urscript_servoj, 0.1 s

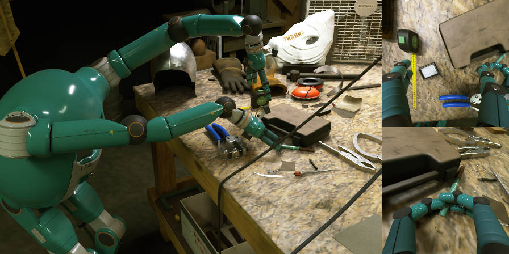R joints 113 -10 -19 21 3 -51 109, 755 201 10, 76 23 -60, 44 -87 22, 0, tips 0 -9 128, 12 -2 127, -12 15 131. L joints 140 67 -106 59 -72 91 -37, 648 356 137, 13 11 -99, 57 -82 -2, 126, tips 0 75 146, 12 -74 147, -12 -73 147. Torso joints 378. Camera 884 -951 711, -32 82 -48, 94 34 -4
servoj([1.9664, -0.1659, -0.3281, 0.3729, 0.0439, -0.8843, 1.8980]) # right
rq_move(255) # right
set_thumb([0.000, -0.009, 0.128]) # right
set_index([0.012, -0.002, 0.127]) # right
set_middle([-0.012, 0.015, 0.131]) # right
servoj([2.4447, 1.1623, -1.8464, 1.0263, -1.2507, 1.5817, -0.6536]) # left
rq_move(0) # left
set_thumb([0.000, 0.075, 0.146]) # left
set_index([0.012, -0.074, 0.147]) # left
set_middle([-0.012, -0.073, 0.147]) # left
set_torso([0.378])

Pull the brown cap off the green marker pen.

servoj([1.9474, -0.1583, -0.3291, 0.4127, 0.0439, -0.9059, 1.8926]) # right
set_thumb([0.000, 0.007, 0.117]) # right
set_index([0.012, -0.010, 0.121]) # right
set_middle([-0.012, -0.004, 0.120]) # right
servoj([2.4465, 1.1588, -1.8454, 1.0214, -1.2500, 1.5853, -0.6544]) # left
rq_move(29) # left
set_thumb([0.000, 0.063, 0.146]) # left
set_index([0.012, -0.062, 0.147]) # left
set_middle([-0.012, -0.061, 0.147]) # left
